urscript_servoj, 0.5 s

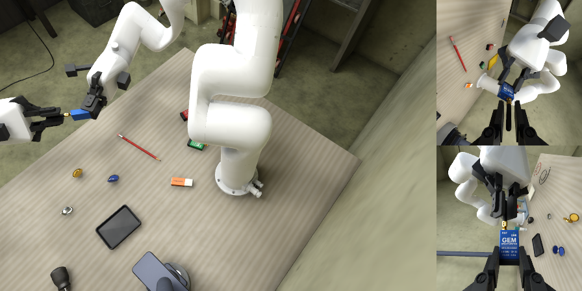R joints -58 42 54 121 39 87 -57, 417 -171 188, -46 89 -5, 20 5 -98, 29. L joints 10 35 14 101 71 86 -19, 449 -82 207, -53 -83 -15, 29 -34 89, 16. Camera -101 -55 757, 31 -37 -88, -76 -65 0
servoj([-1.0143, 0.7300, 0.9465, 2.1053, 0.6726, 1.5111, -0.9981]) # right
rq_move(172) # right
servoj([0.1775, 0.6042, 0.2430, 1.7617, 1.2365, 1.5056, -0.3286]) # left
rq_move(208) # left

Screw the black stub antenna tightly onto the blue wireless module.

rq_move(255) # right
servoj([0.2195, 0.5984, 0.1900, 1.7622, 1.2593, 1.5282, 0.8101]) # left
